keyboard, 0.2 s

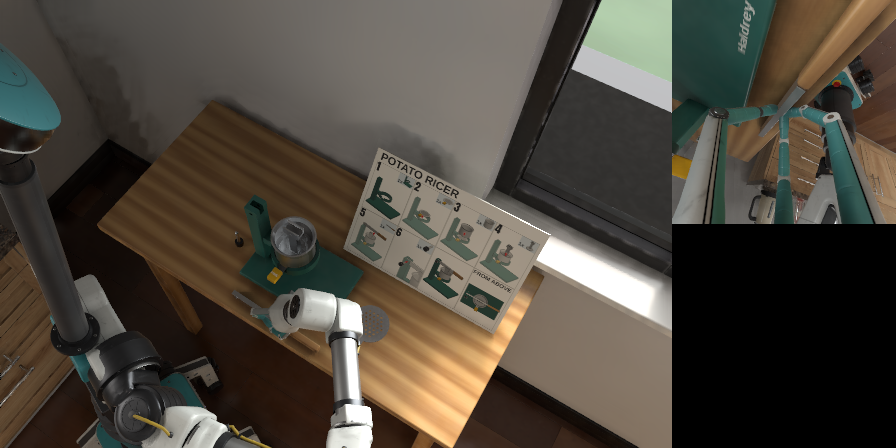R -181 1480 563, -42 87 28, -56 0 -83, 3, tips 0 -16 197, 3 2 199, -4 2 199. Base. Camera 1500, -1 88 48, 100 1 0

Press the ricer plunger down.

> d1 r14 s3 z52
